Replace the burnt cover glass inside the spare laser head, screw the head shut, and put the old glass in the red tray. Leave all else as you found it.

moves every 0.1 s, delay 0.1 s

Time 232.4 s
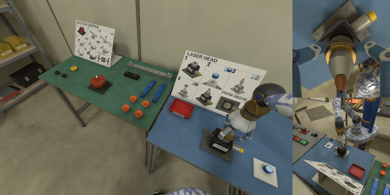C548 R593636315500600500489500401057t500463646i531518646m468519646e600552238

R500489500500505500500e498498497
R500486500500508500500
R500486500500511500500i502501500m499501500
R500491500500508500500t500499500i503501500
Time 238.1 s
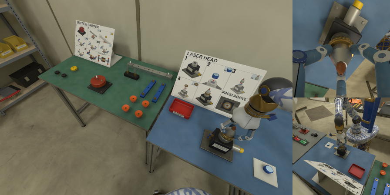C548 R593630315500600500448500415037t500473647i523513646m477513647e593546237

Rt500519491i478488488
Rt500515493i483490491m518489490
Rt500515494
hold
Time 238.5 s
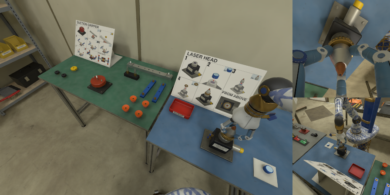C548 R593630315500600500448500414033t500475645i521512645m478513646e593546237

hold
R500498500500499500500
R500496500500498500500
R500495500500495500500
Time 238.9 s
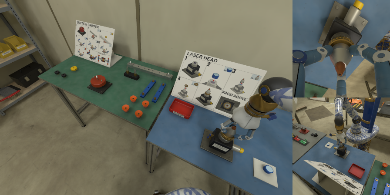C548 R593630315500600500449500414033t500475646i521511645m479513646e593546237

R500495500500493500500
R500496500500495500500t500516493i482490491m519487490
Rt500518492i479488489m522486488
R500497500500499500500t500520490i477486486m525484485
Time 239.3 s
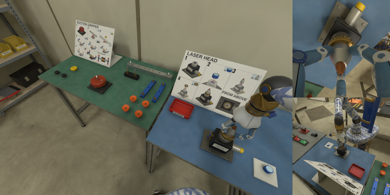C548 R593629315500600500455500410033t500475646i520512645m478512646e593547236

Rt500519491i479487487m524485486
Rt500515494i484490492m518488491
Rt500517493i482488490m521487489
R500498500t500520491i478486487m525484485
R500496500t500522490i476485486m526484484
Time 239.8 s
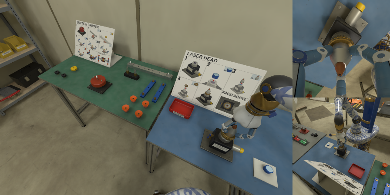C548 R593628315500600500456500410033t500475646i520512645m478512646e593547237

R500493500
R500488499t500519491i479487488m523485487
R497483500500501500500t500517492i482489490m520487488
R485480505500504500500t500518491i481488489m522486487
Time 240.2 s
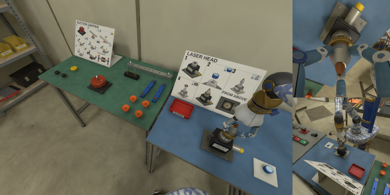C548 R593625315500600500456500410033t500475646i520511645m478512646e592546236

R471481509500507500500t500521490i478486487m525484485
R459486514500510500500i477485486m526483484
R452493515499511500500t500522490
R450499516499511500500
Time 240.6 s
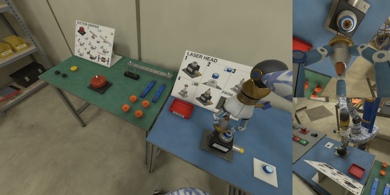C548 R579618320500600500446500416033t500475646i520511645m478512646e586543239

R451505516500511501500
R454515515500511501500
R460526513500511500500
R470538510501511500500
